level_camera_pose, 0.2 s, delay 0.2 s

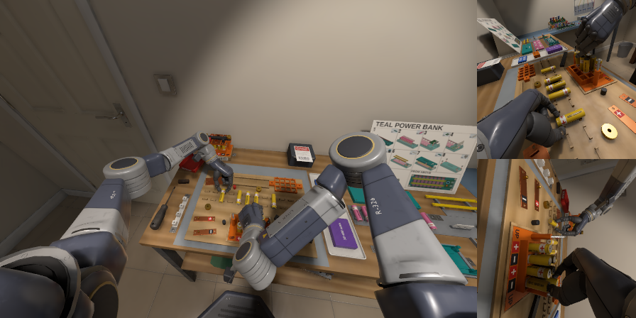R 75 536 254, 56 73 39, -56 0 83, 4, tips 13 32 124, 16 58 125, 6 45 62, -10 43 56, -22 42 50. L -68 589 419, -6 91 -41, -99 0 13, 10, tips 15 -29 125, 15 -65 125, 6 -43 74, -10 -40 66, -22 -39 60. Base. Camera 1459, 0 69 72, 100 0 0
R519634314556573539444500583004t500500500i500500500m500500500r500500500l500500500 L483647355494591459401500513010t500500500i500500500m500500500r500500500l500500500 B500500500

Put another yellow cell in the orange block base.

R519634314556574538444500583000t499500500i500500501l501500500 L483647355494591459401500513002t500494500i500504501r500500499
